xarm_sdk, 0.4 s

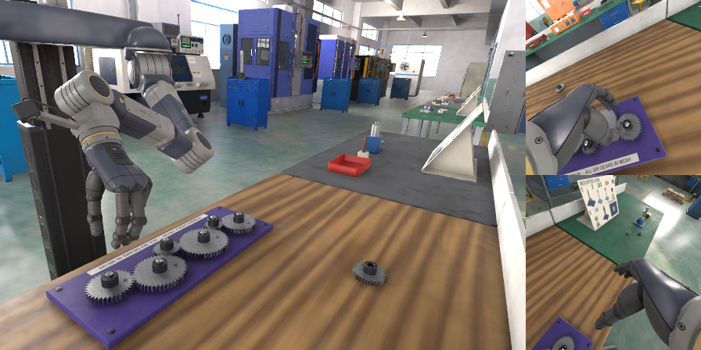R 517 -302 301, 27 20 -94, 34 -93 -10, 96, tips 15 -12 123, 21 106 124, 4 106 125, -13 107 122, -28 104 102. L 512 -114 120, 7 -24 -97, -97 -24 -1, 43, tips 15 -17 124, 24 -75 126, 6 -74 125, -10 -41 59, -22 -41 53. Base. Camera 973 -281 379, -62 71 -33, 74 67 5
right.set_servo_cartesian([516.8, -302.3, 300.5, -173.8, -18.8, 18.1])
right.set_gripper_position(850)
right.move_thumb(14.9, -12.0, 123.1)
right.move_index(21.1, 105.6, 124.2)
right.move_middle(3.9, 106.3, 125.3)
right.move_ring(-12.6, 106.7, 121.6)
right.move_little(-28.2, 104.4, 102.2)
left.set_servo_cartesian([511.5, -114.3, 119.5, -179.3, -14.5, -76.0])
left.set_gripper_position(377)
left.move_thumb(15.1, -16.9, 124.4)
left.move_index(23.9, -74.7, 125.6)
left.move_middle(6.3, -74.3, 125.4)
left.move_ring(-9.7, -41.5, 58.6)
left.move_little(-21.8, -40.5, 53.0)
base.move(0.0, 0.0, 0.0)

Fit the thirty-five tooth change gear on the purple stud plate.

right.set_servo_cartesian([517.0, -302.1, 300.6, -173.9, -18.8, 18.1])
left.set_servo_cartesian([494.9, -66.9, 157.7, -179.4, -14.3, -76.0])
left.set_gripper_position(432)
left.move_thumb(15.0, -15.0, 124.4)
left.move_index(23.5, -78.4, 125.5)
left.move_middle(6.3, -78.0, 125.3)
left.move_ring(-9.7, -40.6, 64.7)
left.move_little(-21.5, -39.8, 57.9)
base.move(-0.3, -0.2, 0.0)
